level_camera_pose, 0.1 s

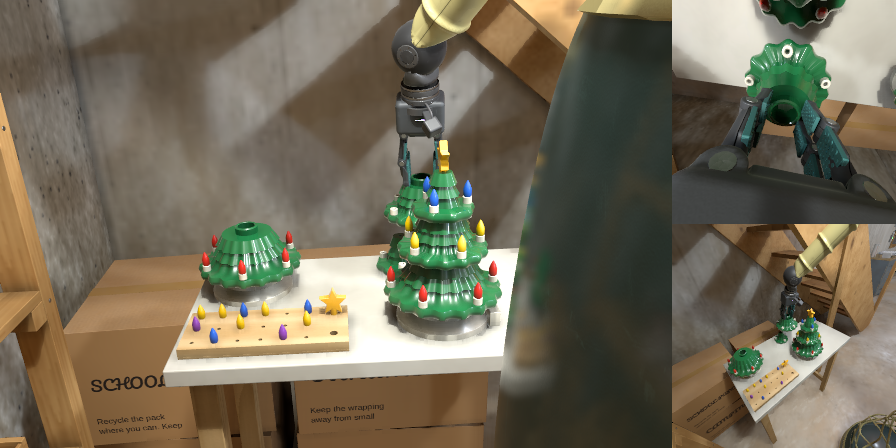R 139 298 1013, 5 96 27, -99 1 16, 40. Base. Camera 504, -2 36 93, 100 6 0
R535575503505596527401501516040 B500500500

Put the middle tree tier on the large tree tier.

R521570503504597525402500517030
